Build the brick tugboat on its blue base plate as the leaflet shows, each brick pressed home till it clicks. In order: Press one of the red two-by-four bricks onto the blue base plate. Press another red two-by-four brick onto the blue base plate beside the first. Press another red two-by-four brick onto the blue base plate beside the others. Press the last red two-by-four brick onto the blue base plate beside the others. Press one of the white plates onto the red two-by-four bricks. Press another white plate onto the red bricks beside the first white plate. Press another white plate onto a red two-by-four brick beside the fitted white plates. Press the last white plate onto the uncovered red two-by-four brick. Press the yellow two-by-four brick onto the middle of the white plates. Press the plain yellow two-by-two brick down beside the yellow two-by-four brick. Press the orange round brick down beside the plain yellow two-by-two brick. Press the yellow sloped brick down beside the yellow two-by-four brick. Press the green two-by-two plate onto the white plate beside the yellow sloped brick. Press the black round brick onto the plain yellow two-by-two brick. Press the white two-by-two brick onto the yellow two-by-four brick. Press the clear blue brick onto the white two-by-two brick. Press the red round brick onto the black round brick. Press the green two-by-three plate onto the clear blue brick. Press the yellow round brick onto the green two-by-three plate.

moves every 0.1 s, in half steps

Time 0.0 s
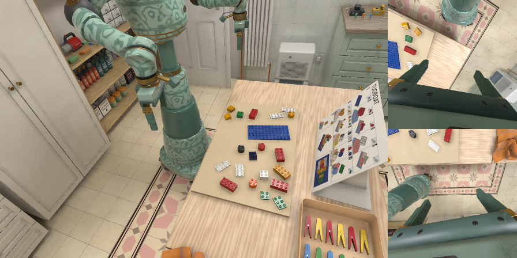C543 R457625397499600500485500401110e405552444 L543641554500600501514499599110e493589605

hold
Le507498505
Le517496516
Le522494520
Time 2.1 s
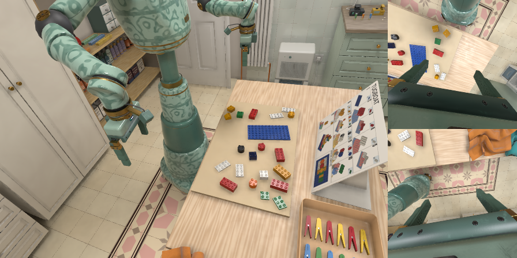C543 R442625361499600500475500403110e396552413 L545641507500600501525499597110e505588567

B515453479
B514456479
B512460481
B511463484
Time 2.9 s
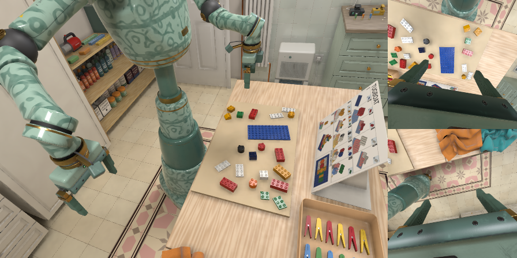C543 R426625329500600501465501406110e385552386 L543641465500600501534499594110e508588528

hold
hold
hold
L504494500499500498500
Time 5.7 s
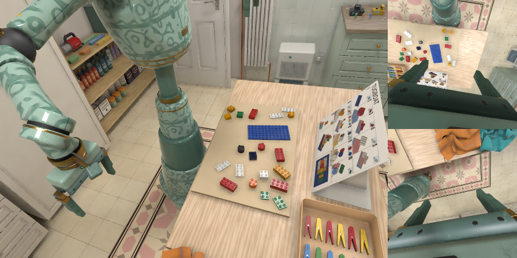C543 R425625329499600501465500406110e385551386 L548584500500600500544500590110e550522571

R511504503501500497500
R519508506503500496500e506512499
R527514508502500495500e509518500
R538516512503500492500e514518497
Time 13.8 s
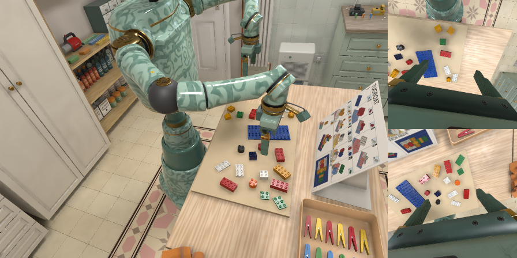C543 R544649383500600500455500411110e472589374 L548649500500600500544500590110e552579570

R499532503e503536496 L500532500e504532500
R498532501e503534496 L498532501e505530502
R500532500e503532496 L498532501e504530500
R500530500e503534496 L498532501e504530500
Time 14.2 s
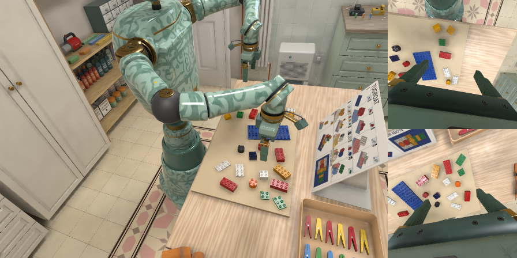C543 R544657383500600500455500411110e472596373 L548656500500600500544500590110e553586570

R498530501e502534495 L498530501e504530500
R498532501e502534495 L500532500e504532500
R498534501e503536496 L500534500e507530501
R500528500e503530496 L500528500e506526499
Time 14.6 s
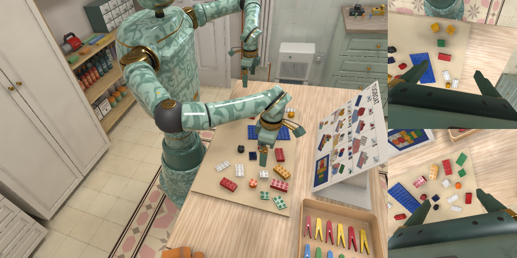C543 R544664383500600500455500411110e472604372 L548664500500600500544500590110e555593570

R500530500e503532496 L498530501e506528499
R498530501e502532495 L498530501e506530499
R498534501e502536495 L500534500e509530500
R500532500e503536494 L500532500e506530499
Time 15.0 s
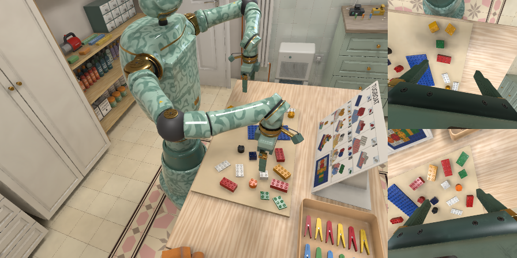C543 R544670383500600500455500411110e473612371 L548670500500600500544500590110e556599569

R499534498e503538494 L498534501e507534501
R497534499e502536495 L498534501e509532500
R498530501e502532495 L500530500e506528499
R499526503e503530494 L498528501e506526499
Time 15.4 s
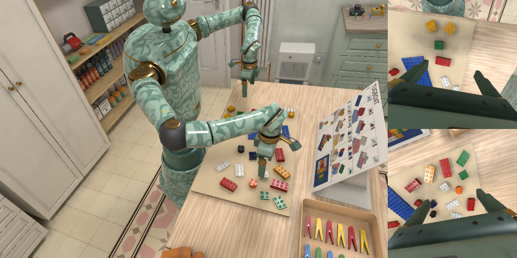C543 R544678383500600500455500411110e473619370 L548678499500600500544500590110e557606569

R500526500e503534494 L498528501e507526501
R500526500e503534492 L498526501e507524501
R498520501e502526495 L500518500e506518499
R498512501e500516496 L500512500e504510500
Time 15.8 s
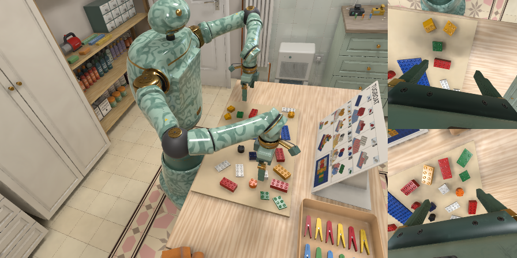C543 R544683383500600500455500411110e473626368 L548683499500600500544500590110e559611569

Re499508498
hold
R498500501
hold
hold
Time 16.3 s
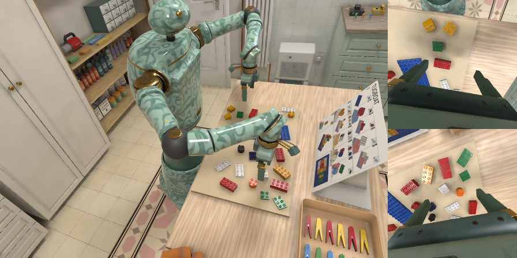C543 R544683383500600500455500411110e473627368 L548683499500600500544500590110e559612568

hold
R515518494500500500460
R535538489500500500460
R553558484500500500460
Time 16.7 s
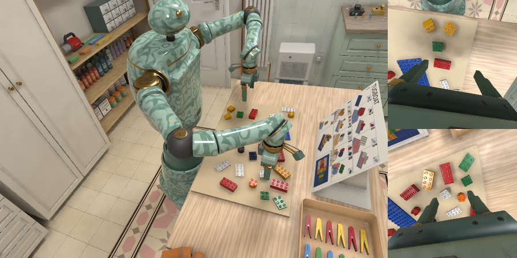C543 R549689381500600500455500411069e476629370 L548683500500600500544500590110e559612568

R562570481500500500478
R549564486
R531548491
R513526495
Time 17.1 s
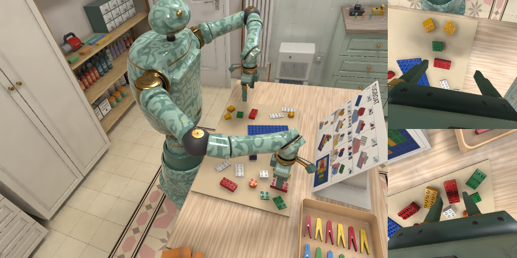C543 R559702378499600501455500411048e487637377 L548684499500600500544500590110e559612568

hold
hold
hold
R500512500497500499500
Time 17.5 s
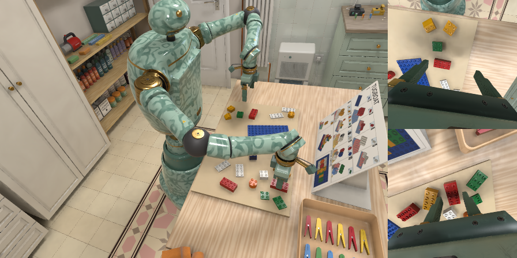C543 R559702378500600500455500411048e487637377 L548684499500600500544500590110e559612568

R500526500
R498530501
R498526501
R498518501
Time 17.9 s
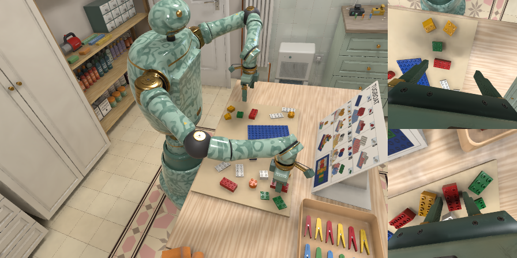C543 R559709378500600499455499411048e487640378 L548684499500600500544500590110e559612568

hold
R500502500
R499500498500500500460
R497500499500500500460
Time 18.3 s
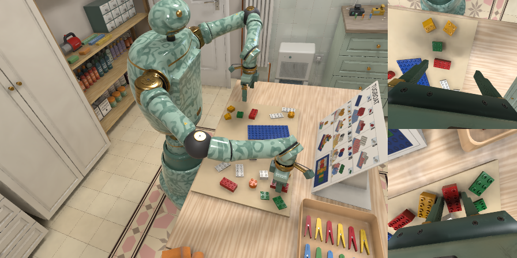C543 R559709378500600499455499411043e487641378 L548684500500600500544500590110e559612568

R498498501500500500460
R500498500500500500490
R500494500500500500490
R500474504500500500490
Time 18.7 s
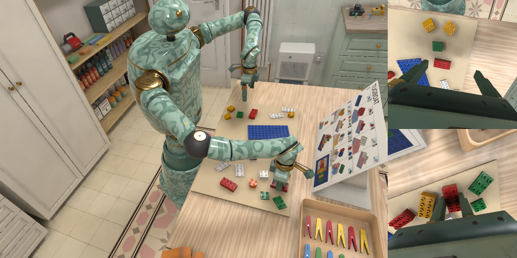C543 R559708378500600499455499411030e487641378 L548684499500600500544500590110e559612568

R502454512499496498500
R509450543500492500500
R516464575501490502500
R523482592500488500500 L499500503
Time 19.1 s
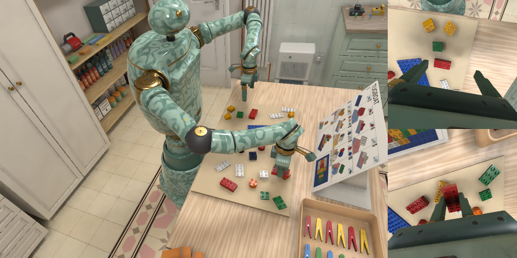C543 R562699390500600499461499408030e489637379 L548684500500600500544500590110e559612568

R524496598500486500500
R522500599500486500500
R522502599502488499500
R524502598502488499500
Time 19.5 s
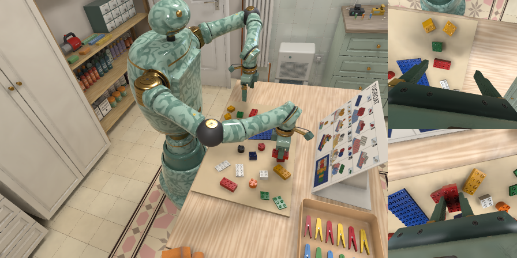C543 R567700412500600499470500405030e498637387 L548684500500600500544500590110e559612569

R525502600500488500500
R524502602500488500500
R523504601500488500500
R523504596502488499500
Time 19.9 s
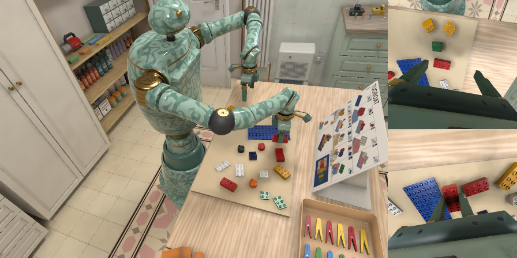C543 R572701434500600499479499402030e507638400 L548684500500600500544500590110e559612569

R520506591502488499500
R515512571500490500500
R511516546499492498500
R505510522
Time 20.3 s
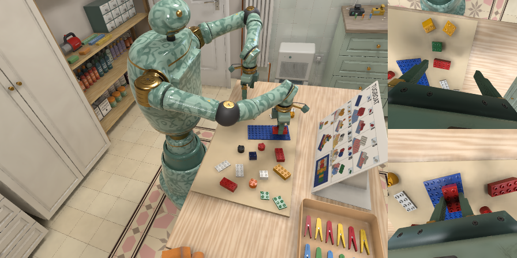C543 R576703447500600499486499401030e513640412 L548684500500600500544500590110e559612569

hold
hold
hold
R502510499
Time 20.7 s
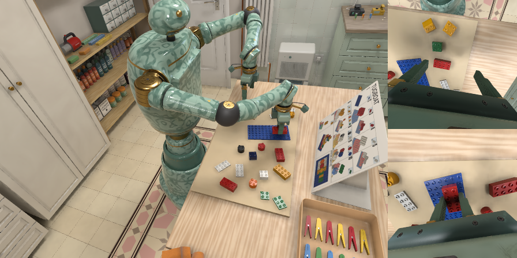C543 R576704448501600499486500401030e513640412 L548684500500600500544500590110e559612569

R501518497
R499514498498500501500
R499508498
hold
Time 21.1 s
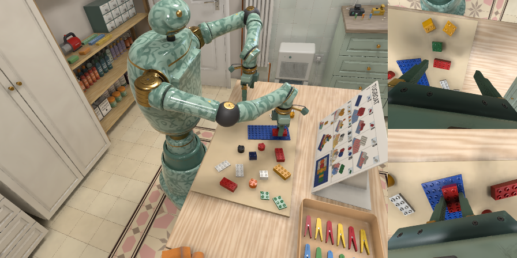C543 R576707448500600499486499401030e513642414 L548684500500600500544500590110e559612569

R500502500
hold
R500502500
R500506500
R500512500
R500522500
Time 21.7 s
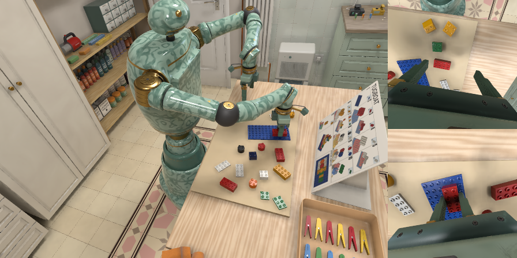C543 R576707448500600499486499401030e513642414 L548683500500600500544500590110e559612569

R500530500
R500530500
Re500506500
hold
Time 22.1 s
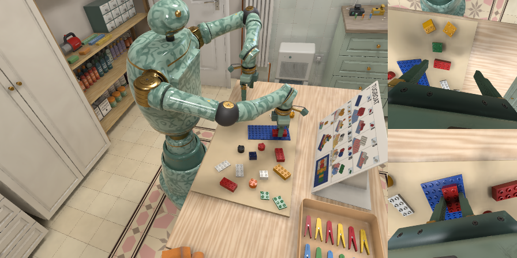C543 R576708448500600499486499401030e513642414 L547684500500600500544500590110e559612569

hold
R500512500
R500502500500500500516
R500500500
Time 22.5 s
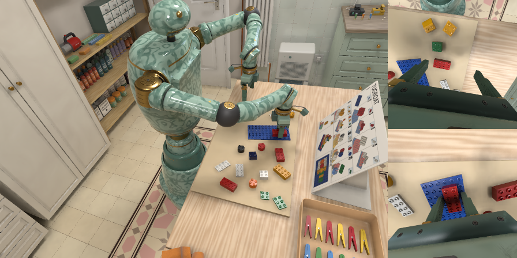C543 R576708448500600499486499401046e513642413 L548684500500600500544500590110e559612569

R500498500
hold
R498494501
R500484500
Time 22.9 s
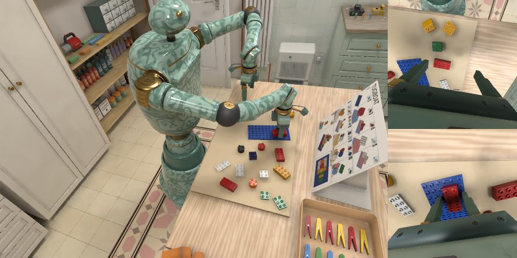C543 R576707448500600499486499401046e513641413 L548684500500600500544500590110e559612569

R500472496
R492462475
R486460451501498502534
R482474426501496502500
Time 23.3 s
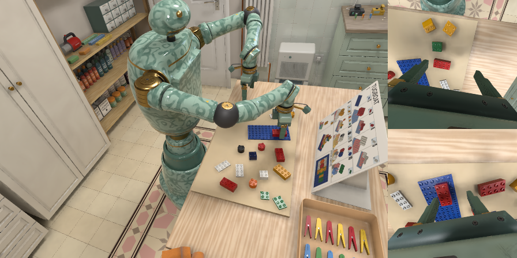C543 R574699440500600499487499401080e512637407 L548684500500600500544500590110e559612569

R476494411500494500500
R474502407
R476506411501496502500
R483514432501496502500
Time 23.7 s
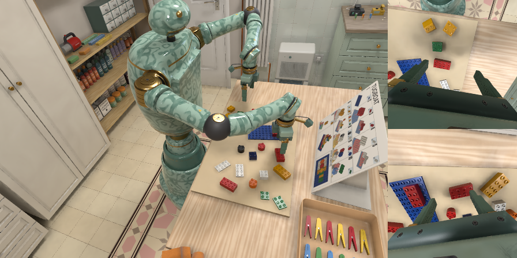C543 R570700422500600500490500400080e503638393 L548684500500600500544500590110e559612569

R489516458
R494510480
R497504495
hold
hold
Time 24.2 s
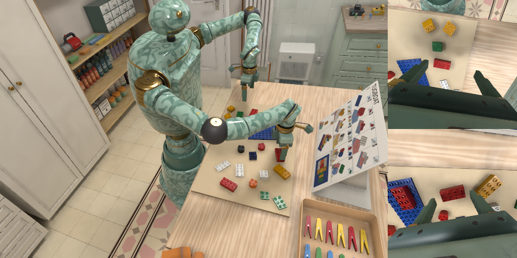C543 R568702416500600500491500400080e501639391 L548684500500600500544500590110e559612569

R498512501500498500500
R499524498
R499530498
R500526500
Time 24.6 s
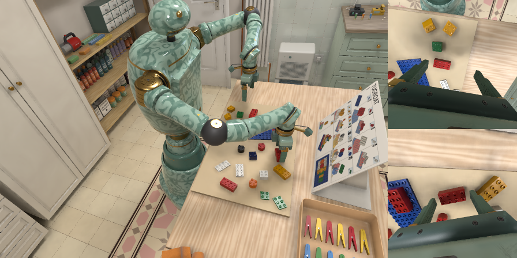C543 R568707416500600500492500400080e501642391 L548684500500600500544500590110e559612569

R498516501
R498506501
hold
R500500500
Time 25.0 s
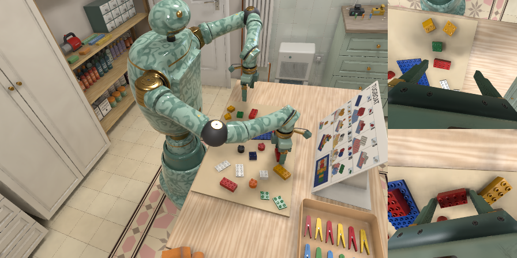C543 R568709416500600500492500400080e501643392 L548684500500600500544500590110e559612569

R500500500500500500460
R500500500500500500460
R498500501500500500460
R498498501500500500490
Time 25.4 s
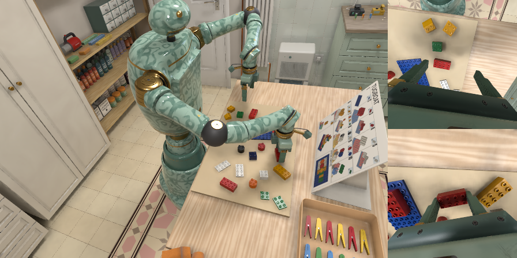C543 R568709416500600500492500400062e501643392 L548684500500600500544500590110e559612569

R498496501500498500490
R500482504500494500490
R502466508500486500500
R502464517500476500500
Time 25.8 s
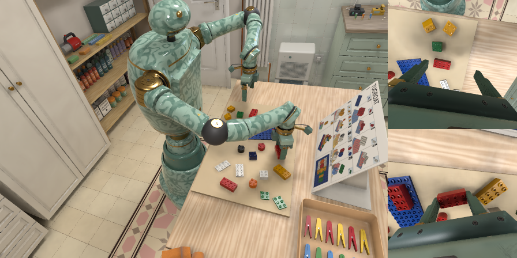C543 R569704417500600500500500400062e501641392 L548684500500600500544500590110e559612569

R503470523500468500500
R506478529500462500500
R507484535500462500500
R508488537500462500500
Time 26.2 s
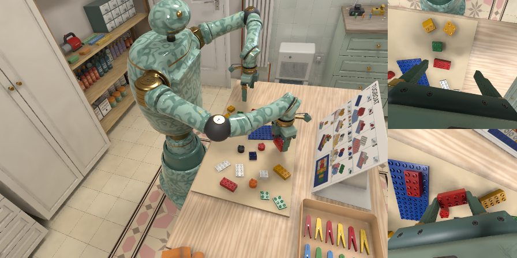C543 R570700423500600500525500403062e504640394 L548684500500600500544500590110e559612569

R508490537500462500500
R506492537499464498500
R506494537499464498500
R508496537500462500500
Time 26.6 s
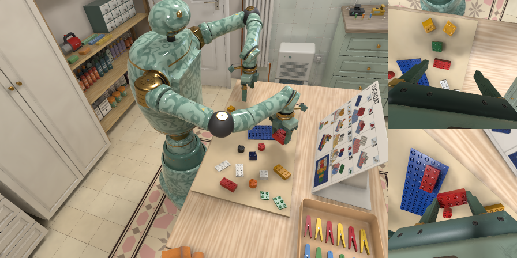C543 R572699432500600500555500416062e507640399 L548684500500600500544500590110e559612569

R509496538500462500500
R506496537500464500500
R506498537500462500500
R507498539500462500500
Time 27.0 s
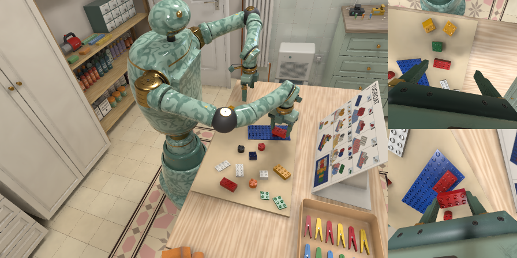C543 R574698441500600500577500436062e510641405 L548684500500600500544500590110e559612569

R508498537500464500500
R508500537502462499500
R507502539501462497500
R507502539499462498500
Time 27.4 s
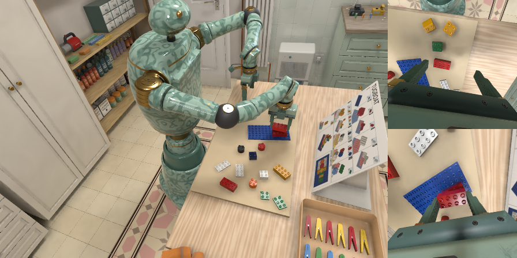C543 R576699449500600500592500461062e512642412 L548684500500600500544500590110e559612569

R508502537500464500500
R506508533500464500500
R504512525499468498500
R501508515499482498500
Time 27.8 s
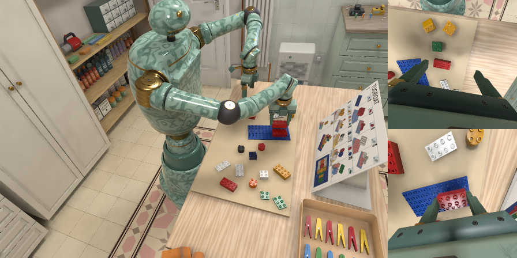C543 R577701456500600500599500485062e514644418 L548684500500600500544500590110e559612569

hold
hold
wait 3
R502498499
hold
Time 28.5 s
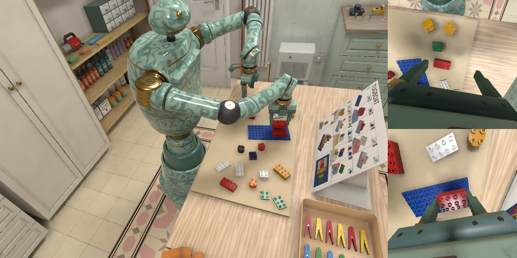C543 R577701456500600500599500486062e514644419 L548684500500600500544500590110e559612569

hold
R498500501
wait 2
R498506501501498502500
R496514502
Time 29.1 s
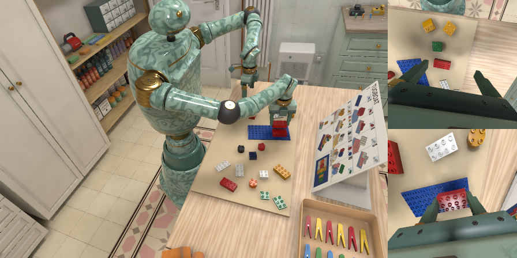C543 R577701456500600500599500486062e514644419 L548684500500600500544500590110e559612569

R498520501498500501500
R500522500
R499518498
R498512496
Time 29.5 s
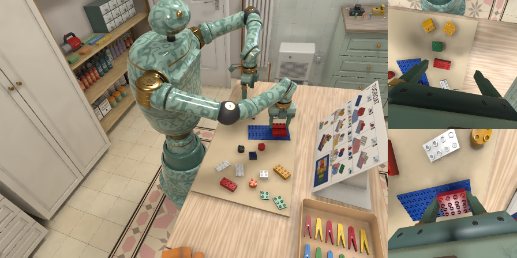C543 R577706456499600499599501487062e514647421 L548684500500600500544500590110e559612569

hold
R500502500
hold
R498502501
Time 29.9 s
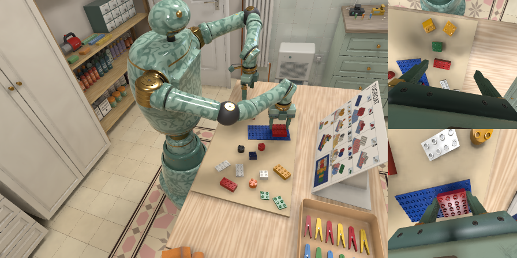C543 R577707456499600499599501486062e514647421 L548684500500600500544500590110e559612569

R498506501
R500512500
R500520500
R500530500
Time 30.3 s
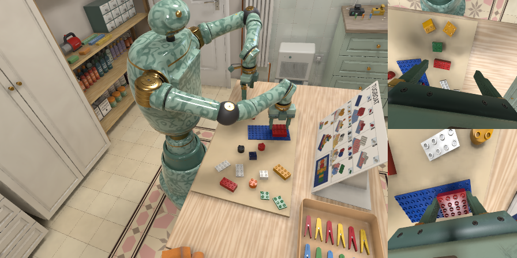C543 R577707456500600499599500486062e514647421 L547683500500600500544500590110e559612569

R500530500
hold
hold
R500512500
R500500500500500500516
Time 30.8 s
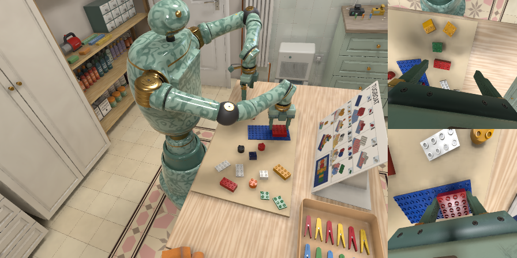C543 R577708456500600500599500486062e514648421 L548684500500600500544500590110e559612569

R500498500
hold
hold
R498496501 L499500498500500500470
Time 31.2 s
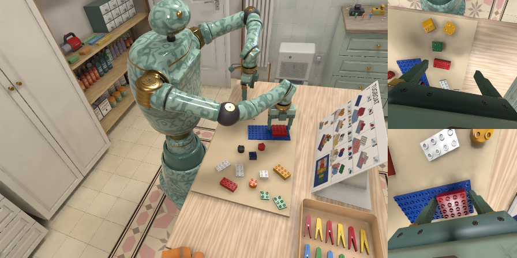C543 R577708456500600500599500486078e514648421 L548684500500600500544500590110e559612569

R500484500 L503512492
R495470496500498500500 L508524485
R477460478500490500500e492478455 L512540476
R459458456500482500470 L515552468
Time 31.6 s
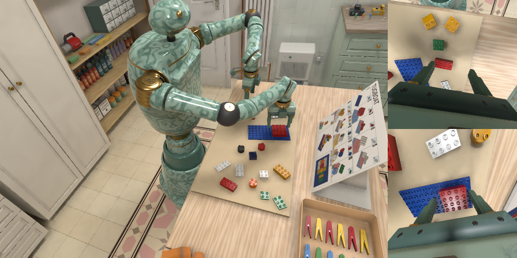C543 R575702454500600499599500490078e513645416 L550689496500600500544500590080e560615565

R442474436501476502500 L515556465
R428492423501470502500 L515554465497500499500
R423500418501466502500 L511542474
R421500417501466502500 L507528483
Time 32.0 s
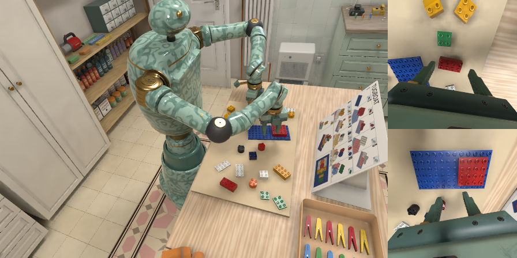C543 R561699438500600500599500511048e502645395 L553701489500600500544500590080e562624558

R422502419501466502500 L504514491
R423502416498466501500
R423502418498466501500
R422502419501466502500
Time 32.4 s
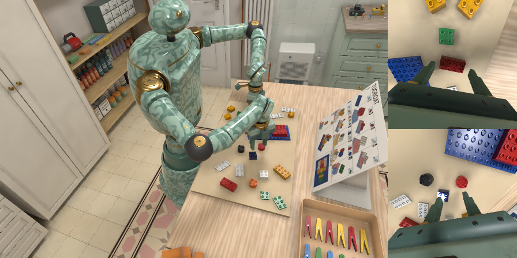C543 R544699420501600500593500536048e485646378 L554702488500600500544500590080e562625556

R423502418501466502500
R423502416498466501500
R423502416498466501500
R423502418501468502500
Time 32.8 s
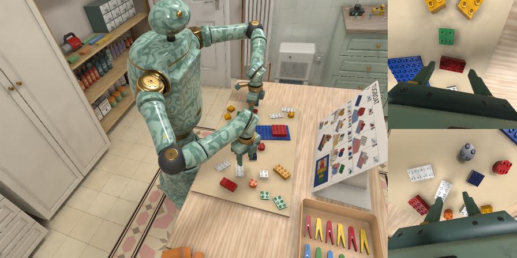C543 R527699401501600500581500559048e463645367 L554702488500600499544501590080e562625557

R424502420501468502500
R426504423498468501500
R443510439498474501500
R463516459500482500500
